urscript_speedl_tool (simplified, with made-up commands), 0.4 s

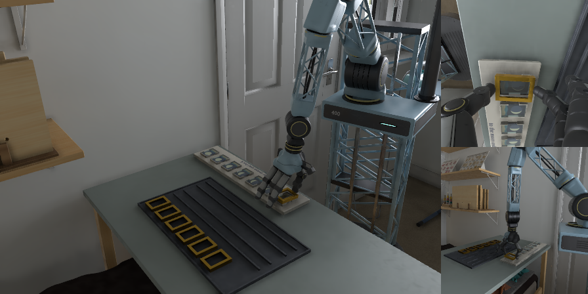R 212 827 1321, -11 99 5, -81 -6 -58, 76, tips 0 -51 176, 30 106 170, 0 48 178, -30 105 171. Base. Camera 882, -1 43 90, 100 3 0

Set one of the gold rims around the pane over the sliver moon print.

speedl(in_tool([-0.008, 0.008, 0.010, 0.05, 0.10, 0.00]), a=5)
rq_move(153)
set_thumb([0.000, 0.000, 0.000])
set_index([0.000, 0.000, 0.000])
set_middle([0.000, 0.000, 0.000])
set_ring([0.000, 0.000, 0.000])
set_base([0.000, 0.000, 0.000])
